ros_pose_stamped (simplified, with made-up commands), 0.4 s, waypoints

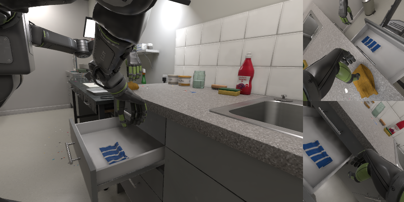R 362 -176 853, 1 0 -100, 94 34 1, 24, tips 15 27 124, 21 66 125, 4 66 125, -12 67 121, -28 68 109. L 526 152 990, 5 30 -95, 19 93 31, 43, tips 15 -18 124, 21 -75 125, 4 -76 125, -13 -76 122, -27 -78 109. Base. Camera 134 -647 1052, 55 80 -22, 83 -56 2
right_pose: {position: {x: 0.3619, y: -0.1760, z: 0.8531}, orientation: {x: 0.575, y: 0.818, z: 0.003, w: 0.003}}
right_gripper: {position: 0.0240}
right_thumb: {thumb_x: 0.0149, thumb_y: 0.0274, thumb_z: 0.1243}
right_index: {index_x: 0.0212, index_y: 0.0663, index_z: 0.1254}
right_middle: {middle_x: 0.0038, middle_y: 0.0664, middle_z: 0.1252}
right_ring: {ring_x: -0.0120, ring_y: 0.0669, ring_z: 0.1213}
right_little: {little_x: -0.0278, little_y: 0.0685, little_z: 0.1092}
left_pose: {position: {x: 0.5264, y: 0.1518, z: 0.9897}, orientation: {x: 0.098, y: 0.983, z: 0.156, w: 0.011}}
left_gripper: {position: 0.0426}
left_thumb: {thumb_x: 0.0146, thumb_y: -0.0179, thumb_z: 0.1245}
left_index: {index_x: 0.0209, index_y: -0.0754, index_z: 0.1252}
left_middle: {middle_x: 0.0042, middle_y: -0.0756, middle_z: 0.1253}
left_ring: {ring_x: -0.0126, ring_y: -0.0760, ring_z: 0.1216}
left_little: {little_x: -0.0273, little_y: -0.0776, little_z: 0.1092}
base: {forward: 0.0000, left: 0.0000, turn_left: 0.000}

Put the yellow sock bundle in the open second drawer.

right_pose: {position: {x: 0.3616, y: -0.1758, z: 0.8531}, orientation: {x: 0.575, y: 0.818, z: 0.003, w: 0.003}}
right_gripper: {position: 0.0239}
right_thumb: {thumb_x: 0.0149, thumb_y: 0.0275, thumb_z: 0.1243}
right_index: {index_x: 0.0212, index_y: 0.0668, index_z: 0.1253}
right_middle: {middle_x: 0.0039, middle_y: 0.0666, middle_z: 0.1254}
right_ring: {ring_x: -0.0120, ring_y: 0.0668, ring_z: 0.1213}
left_pose: {position: {x: 0.5349, y: 0.1528, z: 0.9319}, orientation: {x: 0.116, y: 0.979, z: 0.164, w: 0.018}}
left_gripper: {position: 0.0428}
left_thumb: {thumb_x: 0.0147, thumb_y: -0.0177, thumb_z: 0.1245}
left_index: {index_x: 0.0209, index_y: -0.0754, index_z: 0.1251}
left_middle: {middle_x: 0.0042, middle_y: -0.0757, middle_z: 0.1253}
left_little: {little_x: -0.0274, little_y: -0.0778, little_z: 0.1092}
base: {forward: 0.0001, left: 0.0000, turn_left: 0.000}
